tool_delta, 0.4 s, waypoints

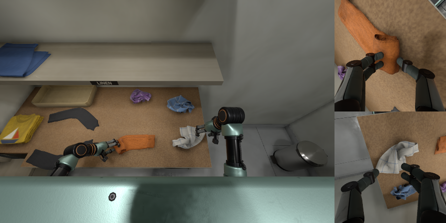R 202 646 260, -17 98 9, -98 -18 9, 49, tips 0 -34 146, 12 32 146, -12 32 146. L -324 782 225, 38 87 33, -66 50 -57, 28, tips 0 23 145, 12 -22 146, -12 -22 147. Base. Head 0 58. Camera 1618, 0 85 53, 100 0 0

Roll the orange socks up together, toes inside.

R501500500t500500500i500500500m500501500 L500503507500500500500t500500500i500501500m500500500 B500500500 E496498
